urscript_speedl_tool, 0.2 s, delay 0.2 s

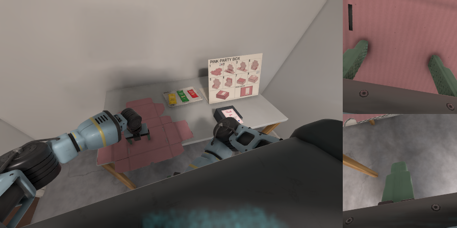R -8 639 152, -21 71 67, 95 0 30, 0. L -178 619 349, -1 100 5, 97 0 26, 90. Base. Head -17 49. Camera 1415, 0 75 66, 100 0 0

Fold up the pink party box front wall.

speedl(in_tool([0.000, 0.000, 0.000, 0.00, 0.00, 0.00]), a=5) # right
rq_move(255) # right
speedl(in_tool([0.116, -0.004, -0.075, 0.03, 0.11, -0.11]), a=5) # left
rq_move(46) # left
set_base([-0.002, 0.000, 0.00])
set_head([0.00, 0.00])
